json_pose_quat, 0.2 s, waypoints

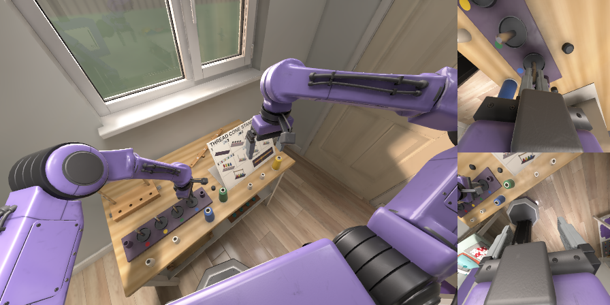R 391 -231 428, 0 0 -100, 0 -100 0, 94. L 487 54 85, 0 0 -100, 92 -38 0, 11. Base. Camera 125 -25 782, 62 -20 -76, -31 -95 0
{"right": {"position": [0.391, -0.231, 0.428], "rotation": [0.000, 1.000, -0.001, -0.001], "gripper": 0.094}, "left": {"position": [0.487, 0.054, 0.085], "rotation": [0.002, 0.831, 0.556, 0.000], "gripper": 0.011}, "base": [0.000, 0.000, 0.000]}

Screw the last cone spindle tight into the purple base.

{"right": {"position": [0.390, -0.231, 0.429]}, "left": {"rotation": [-0.001, 0.961, 0.276, -0.003], "gripper": 0.000}}
